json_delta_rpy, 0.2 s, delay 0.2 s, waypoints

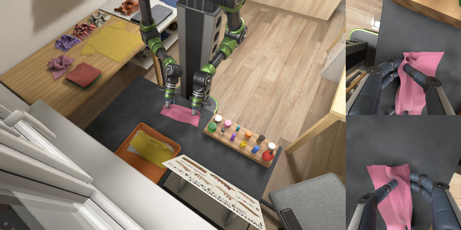R 319 66 18, 7 0 -100, -98 -19 -7, 25, tips 0 -21 146, 12 21 147, -12 22 147. L 283 228 19, 2 0 -100, 98 20 2, 0, tips 0 8 145, 12 -9 147, -12 -9 146. Base. Camera 831 509 1000, -40 -34 -85, -56 83 -7

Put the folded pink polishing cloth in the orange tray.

{"right": {"position": {"x": 9.4, "y": 1.2, "z": -1.3}, "rotation": {"roll": 0.0, "pitch": -0.1, "yaw": 0.0}, "grip": 0.08, "thumb": {"thumb_x": 0.0, "thumb_y": 8.2, "thumb_z": -0.1}, "index": {"index_x": 0.0, "index_y": -9.2, "index_z": 0.1}, "middle": {"middle_x": 0.0, "middle_y": -7.4, "middle_z": 0.0}}, "left": {"position": {"x": 0.5, "y": -0.3, "z": -0.9}, "thumb": {"thumb_x": 0.0, "thumb_y": -13.6, "thumb_z": -6.1}, "index": {"index_x": 0.0, "index_y": 13.3, "index_z": -5.4}, "middle": {"middle_x": 0.0, "middle_y": 11.2, "middle_z": -4.4}}, "base": {"forward": 0.0, "left": -0.4, "turn_left": 0.0}}
